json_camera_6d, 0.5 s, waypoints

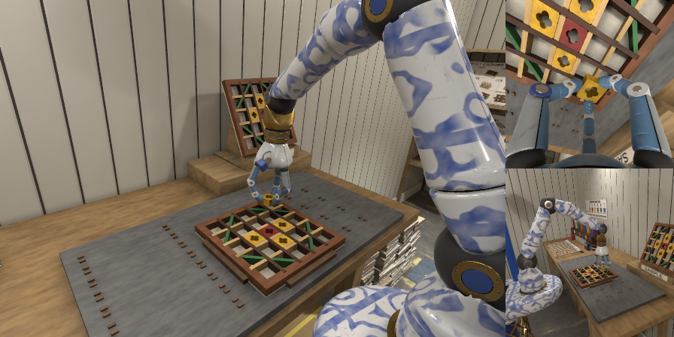R 45 73 752, -7 93 35, -62 -32 72, 33, tips 0 -21 144, 22 11 146, -25 12 146. Base. Camera 452, 4 -92 -39
{"arm": {"position": [0.045, 0.073, 0.752], "rotation": [-0.782, 0.165, -0.601, -0.618, -0.321, 0.717], "gripper": 0.033, "thumb": [0.000, -0.021, 0.144], "index": [0.022, 0.011, 0.146], "middle": [-0.025, 0.012, 0.146]}, "base": [0.000, 0.000, 0.000]}

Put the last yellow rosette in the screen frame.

{"arm": {"position": [0.013, 0.107, 0.718], "rotation": [-0.757, 0.166, -0.632, -0.649, -0.305, 0.697], "gripper": 0.018, "thumb": [0.000, -0.020, 0.144], "index": [0.006, 0.010, 0.140], "middle": [-0.009, 0.010, 0.140]}, "base": [0.000, 0.000, 0.000]}
